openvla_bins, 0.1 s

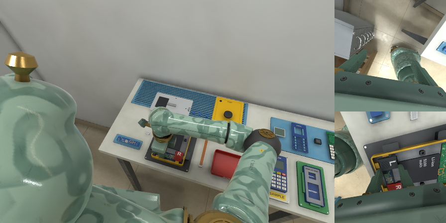R -13 153 777, 1 59 81, 31 -77 56, 39. L -431 50 735, 1 59 81, 99 11 -9, 110. Base. Camera 751, -1 -58 -81

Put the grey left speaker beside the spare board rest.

127 125 125 128 128 128 79 128 128 128 128 128 128 255 128 128 128
